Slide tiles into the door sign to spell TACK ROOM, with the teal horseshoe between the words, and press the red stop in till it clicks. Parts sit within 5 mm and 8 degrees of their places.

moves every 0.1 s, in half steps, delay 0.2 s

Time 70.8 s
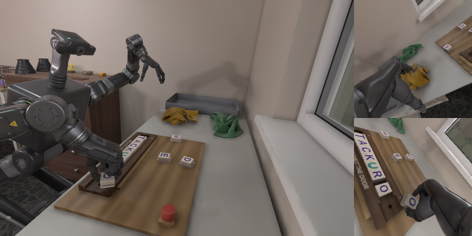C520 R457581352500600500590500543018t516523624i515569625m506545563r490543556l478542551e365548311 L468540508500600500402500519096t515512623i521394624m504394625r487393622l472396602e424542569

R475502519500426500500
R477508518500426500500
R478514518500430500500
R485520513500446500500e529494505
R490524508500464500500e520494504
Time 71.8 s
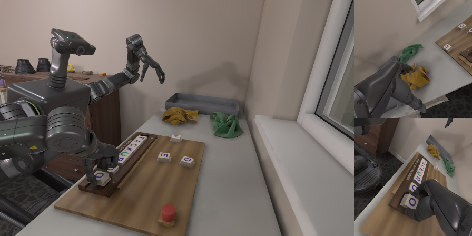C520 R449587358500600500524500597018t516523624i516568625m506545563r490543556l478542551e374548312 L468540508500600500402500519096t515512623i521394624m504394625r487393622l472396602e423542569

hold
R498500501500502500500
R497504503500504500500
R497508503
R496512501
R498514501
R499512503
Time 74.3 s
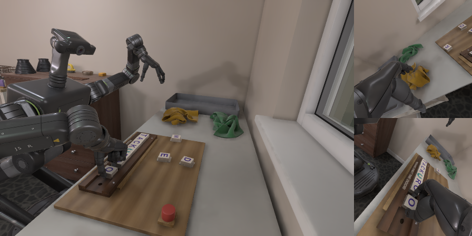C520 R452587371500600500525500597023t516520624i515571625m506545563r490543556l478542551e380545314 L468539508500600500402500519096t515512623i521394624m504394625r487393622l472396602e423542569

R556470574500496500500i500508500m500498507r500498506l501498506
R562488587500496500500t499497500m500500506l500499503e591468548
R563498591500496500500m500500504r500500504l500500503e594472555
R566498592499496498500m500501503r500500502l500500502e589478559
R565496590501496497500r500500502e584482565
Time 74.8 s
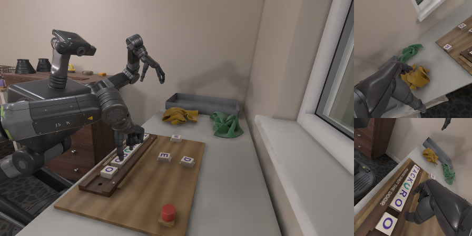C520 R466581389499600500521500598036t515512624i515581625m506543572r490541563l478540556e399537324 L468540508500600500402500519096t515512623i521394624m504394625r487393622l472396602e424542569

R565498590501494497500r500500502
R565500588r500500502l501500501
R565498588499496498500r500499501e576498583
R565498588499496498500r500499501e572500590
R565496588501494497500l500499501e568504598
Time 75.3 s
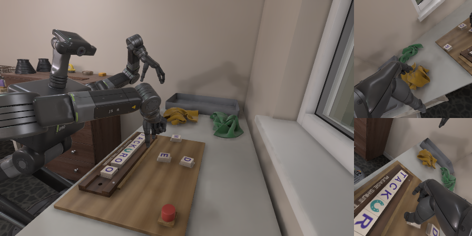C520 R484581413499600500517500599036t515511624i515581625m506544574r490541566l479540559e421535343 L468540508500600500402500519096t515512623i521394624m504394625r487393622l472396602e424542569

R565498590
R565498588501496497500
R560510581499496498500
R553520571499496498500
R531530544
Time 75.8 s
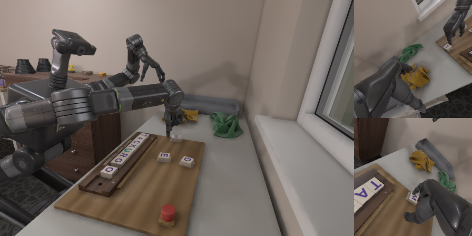C520 R501582437499600500513500599036t515511624i515581625m506544574r490540566l478539560e436538370 L468540509500600500402500519096t515512623i521394624m504394625r487393622l472396602e424542569

R512532517
R502520499
hold
R497498499
hold
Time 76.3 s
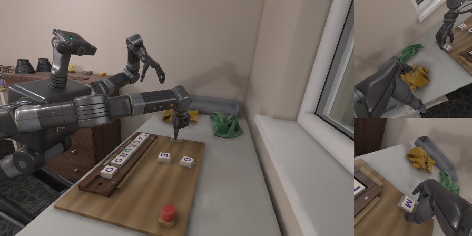C520 R506588443500600500512500599036t515511624i515581625m506544574r490540566l478539560e440543379 L468540508500600500402500519096t515512623i521394624m504394625r487393622l472396602e424542569

hold
R497518499t500506500i500494500
R495534497t500511500i500489500
R495528497t500512500i500488500
Rt500510500i500495500
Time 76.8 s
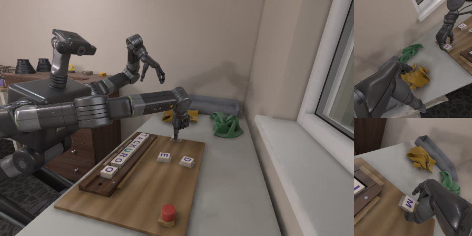C520 R505592443500600500512500599029t515516625i515576626m506544574r490540566l478539560e440546378 L468540509500600500402500519096t515512623i521394624m504394625r487393622l472396602e424542569

Rt500503500i500496500
Rt501505499i501491498
Rt502519494i503476493m500500498r500500497l501501498
R497494499t503533488i505466486m500500497
R497478499t503530490i505471489m500500497r500500497l501501497
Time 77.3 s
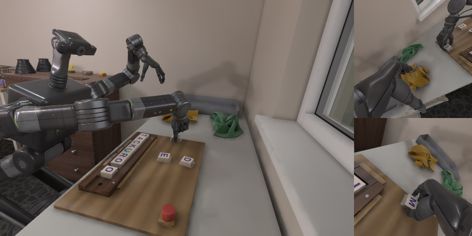C520 R505593443500600500512500599019t515523624i515569625m507544573r490540566l478539559e440546377 L468540509500600500402500519096t515512623i521394624m504394625r487393622l472396602e424542569

R494460496i504471489m500500497r500500497
R481444475t504527491m500500497l501500498
R467440450502502499500t507527492m500500497r500500497l500500498
R450458424502504499500t508526492m500500497l500500498
R438482409500504500500t509526492i497473489m500500497r500501497l500500498e454480393
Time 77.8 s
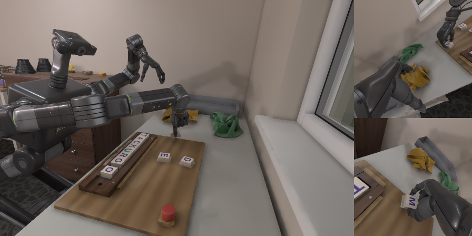C520 R502583438500600500512500599016t512525624i523568626m507544568r490540561l479540555e437541371 L468540509500600500402500519096t515512623i521394624m504394625r487393622l472396602e424542569

R437496403501504502500t508525492i496474490m500500497r500501497l500501498e447486395
R435498404501504502500t508524493i497475491m500500497l500501498e445496402
R435498404501504502500t506523493i499477492m500501498r500501498l500501498e438498409
R435498404t502520494i503481494m500501498
R435498404500504500500t499518496i502483496r500501499l500501499
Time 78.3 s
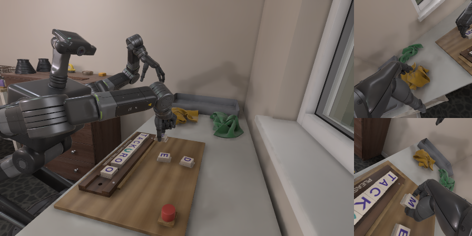C520 R486581414501600500516499599018t520523624i515568625m507544564r490541557l478541552e423538344 L468540508500600500402500519096t515512623i521394624m504394625r487393622l472396602e423542569

R434500402t498516496i502485496r500501499
R434498402499504503500t497515496e423512433
R437498405499504503500t498514497i502486496r499501499e422512441
R435498405501504502500t498513497e419514446
R435496404500504500500t499515497i502484496e417518452
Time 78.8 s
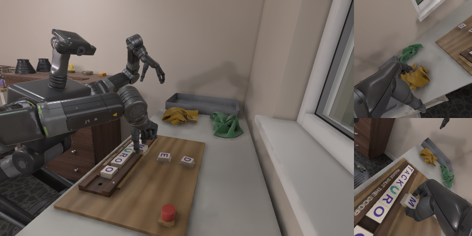C520 R470581389500600500520500598019t518523624i514568625m507545563r490542556l478542551e402541324 L468540508500600500402500519096t515512623i521394624m504394625r487393622l472396602e424542569

R434498402t500518496i503483496e417522458
R437500403499502503500i503483495e420526463
R441506410501504502500e426528472
R446514419t500516496i502484495e432528478
R463524445498502501500i502485496
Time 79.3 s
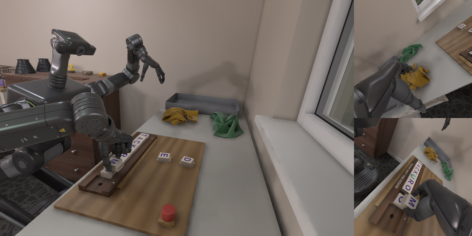C520 R454582364500600501523499597019t517523624i515568625m507545563r489543556l478542551e380547313 L468540508500600500402500519096t515512623i521394624m504394625r487393622l472396602e424542569

R481528475t499516496i502484496
R494520494t500517496
Rt500517496
hold
Rt500515496
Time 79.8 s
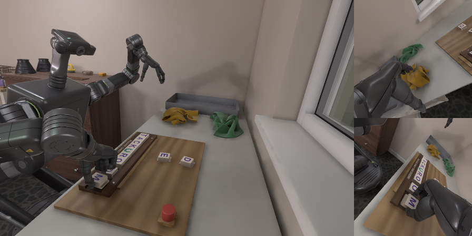C520 R449587356500600500524500597019t516523624i514568625m507545563r489543556l478542551e373551311 L468540508500600500402500519096t515512623i521394624m504394625r487393622l472396602e424542569

R498498501
R499500503500496500500
R497502503500492500500
R495504504500490500500
R496508501t500516496
R498512501
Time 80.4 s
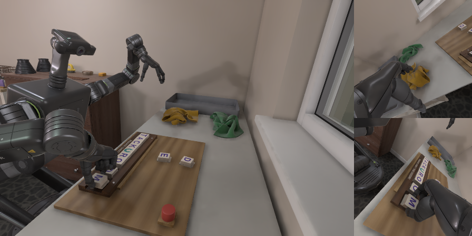C520 R448588357500600500520500598019t516523624i515568625m507545563r489543556l478542551e374551311 L468540508500600500402500519096t515512623i521394624m504394625r487393622l472396602e424542569

R498514501
R500510506500502500500
R501504516500504500500
R503500522500504500500
R504500524500504500500
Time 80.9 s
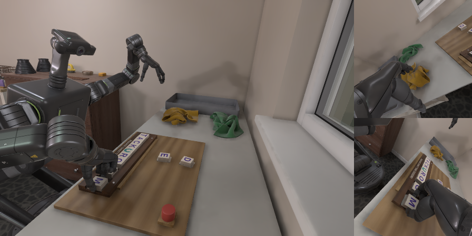C520 R448591358500600500520500598019t515523624i515568625m507545563r489543556l478542551e374552311 L468540508500600500402500519096t515512623i521394624m504394625r487393622l472396602e424542569

R504500518500504500500
hold
R499500503
hold
hold
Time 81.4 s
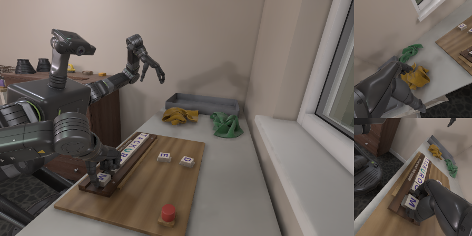C520 R449591361500600500523500597020t515522624i515568625m507545563r489543556l478542551e375551312 L468540508500600500402500519096t515512623i521394624m504394625r487393622l472396602e424542569

Rt500509498i502492498
R498498501t501500500i500499500
R498496501502500499500t500499500i500501500
R497496499506500498500t500499500i500502500
R496492495515500495500t500499500i500502500
R496488493527500493500t500498500i500502500
R498486492533500491500t500492500i500509500m500499504r500499504l501498502
R499488496531500492500i500510500m500499506l500499503
R502492512520500496500t500495500i500507500m500500506r500498507l501498505
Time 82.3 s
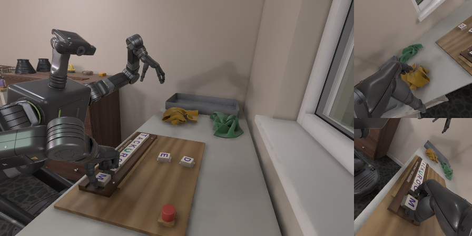C520 R449589361503599514522486596024t515519624i515571626m507545563r489543556l478542551e371554311 L468540508500600500402500519096t515512623i521394624m504394625r487393622l472396602e424542569

R504496526t500499500m500500506
R507496535m500500506r500500504e513490502
R507498534r500500502l500500502e513488502
R505496528r500500502
R502498520l500500502
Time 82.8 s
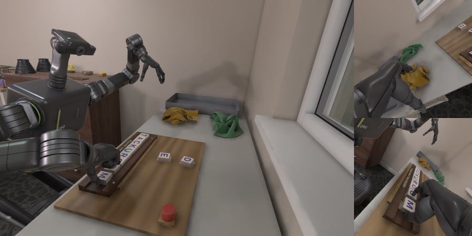C520 R451588366506597525522474594034t515513624i515580626m507544573r490541564l479540556e372554311 L468540508500600500402500519096t515512623i521394624m504394625r487393622l472396602e424542569

R502496512r500500502
R499498509
Rt500501500l501500501
hold
Rt500503500
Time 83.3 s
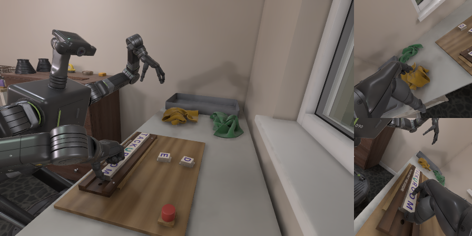C520 R451588370506597525522474594035t515512624i515580626m507544574r490540566l478539559e374554311 L468540508500600500402500519096t515512623i521394624m504394625r487393622l472396602e424542569

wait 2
R497498497t500504500
R498494492
R498480492
R503464495500502500500
R522456484499510503500t500499500
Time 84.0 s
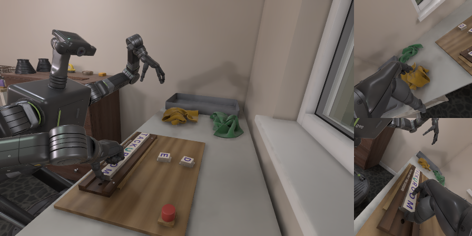C520 R451587369506597525522474594032t515515624i515580626m507544574r490541566l479539559e373554311 L468540508500600500402500519096t515512623i521394624m504394625r487393622l472396602e424542569

R544458469496518506500
R567472453492526507500
R576488443489534510500t500499500e547472514
R581496440489538510500e545470517
R583496439488538508500
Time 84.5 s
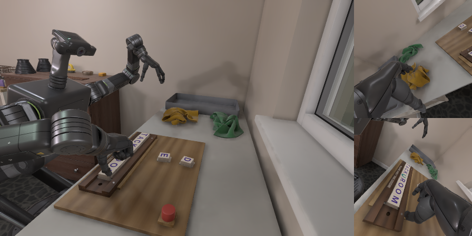C520 R464579360504598520540480590033t515514624i515580626m507544574r490541566l479539559e381549313 L468540508500600500402500519096t515512623i521394624m504394625r487393622l472396602e424542569

R584500441488538508500
R584500441485538507500
R584500441485538507500
R582500442487538504500e564478534
R577508445486536502500e558482536
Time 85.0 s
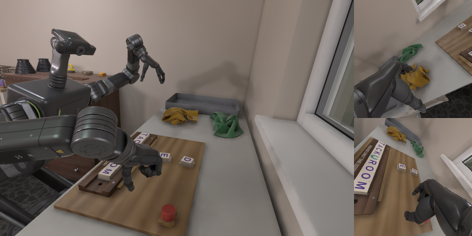C520 R486579344501600508568493573033t515514624i515580626m507544574r490541566l479539559e395544319 L468540508500600500402500519096t515512623i521394624m504394625r487393622l472396602e423542569

R568514450488530502500e552492536
R544522467492520501500
R522528482
R506520492
hold
